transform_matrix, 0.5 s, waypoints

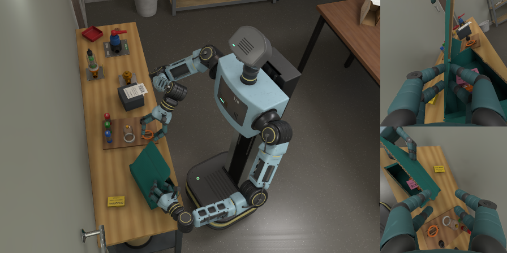R 466 -78 276, 65 14 -74, 66 -59 47, 42, tips 19 -29 131, 19 29 131, -19 29 131, -19 -29 131. L 533 87 139, 13 -98 -17, -82 -1 -57, 2, tips 18 17 128, 19 -2 128, -19 -3 127, -19 15 129. Base. Camera 768 670 1470, -32 -48 -82, -86 50 5
right matrix: 0.375 0.657 0.654 0.466 0.794 -0.592 0.140 -0.078 0.479 0.467 -0.743 0.276; gripper: 0.042; thumb: 0.019 -0.029 0.131; index: 0.019 0.029 0.131; middle: -0.019 0.029 0.131; ring: -0.019 -0.029 0.131
left matrix: -0.559 -0.819 0.130 0.533 -0.211 -0.011 -0.977 0.087 0.802 -0.574 -0.167 0.139; gripper: 0.002; thumb: 0.018 0.017 0.128; index: 0.019 -0.002 0.128; middle: -0.019 -0.003 0.127; ring: -0.019 0.015 0.129
base: 0.000 0.000 0.000

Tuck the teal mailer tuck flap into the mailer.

right matrix: 0.148 0.818 0.555 0.498 0.969 -0.232 0.084 -0.019 0.197 0.525 -0.828 0.291; middle: -0.019 0.030 0.131; ring: -0.019 -0.030 0.131
left matrix: -0.559 -0.818 0.134 0.535 -0.216 -0.012 -0.976 0.087 0.800 -0.575 -0.170 0.137; gripper: 0.000; thumb: 0.018 0.006 0.125; index: 0.019 0.020 0.113; middle: -0.019 0.016 0.115; ring: -0.019 -0.009 0.116
